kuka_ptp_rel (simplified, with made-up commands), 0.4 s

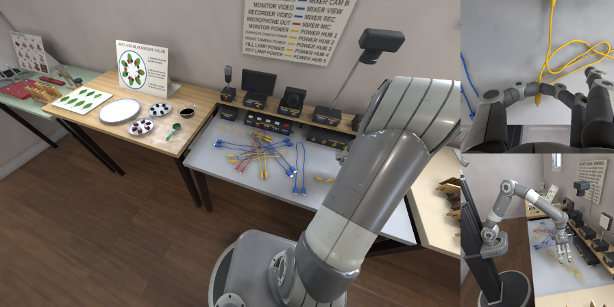R joints 4 30 -25 98 -5 63 43, 569 -241 72, 0 -6 -100, -6 -100 6, 0, tips 0 -8 158, 30 99 175, 0 13 159, -30 94 176. Torso joints 658. Base. Head 16 52. Camera 12 177 701, 59 17 -79, 28 -96 0

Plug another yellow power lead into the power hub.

PTP_REL {A1 5.36, A2 0.12, A3 6.02, A4 -1.58, A5 -2.15, A6 -2.40, A7 -21.87}
